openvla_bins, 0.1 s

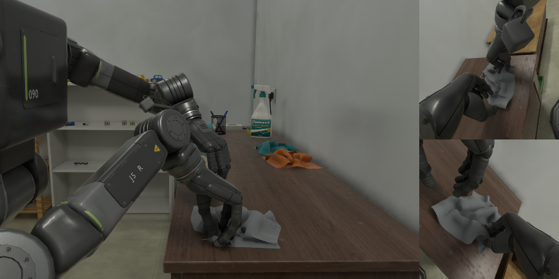R 14 176 637, -2 98 18, 96 -4 29, 0, tips 16 41 125, 21 54 126, 4 52 126, -13 47 122, -28 49 109. L -15 93 757, -2 98 18, -77 -13 63, 24, tips 15 -27 124, 21 -66 125, 4 -66 125, -12 -67 121, -28 -69 109. Base. Camera 1108, 1 -98 -18

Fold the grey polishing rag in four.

128 126 127 128 124 128 0 128 128 128 128 128 128 128 128 128 128 128 128 128 128 128 128 128 128 128 128 128 64 128 128 128 128 128 128 128 128 128 128 128 128 128 128 128 128 128 128
